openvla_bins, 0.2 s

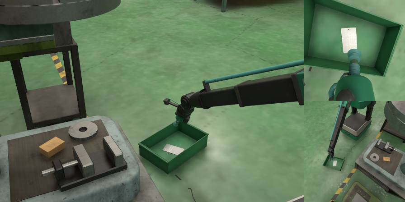R 115 114 1505, -27 59 76, 29 -70 65, 40. Camera 1042, 0 -86 -51

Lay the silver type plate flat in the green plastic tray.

done
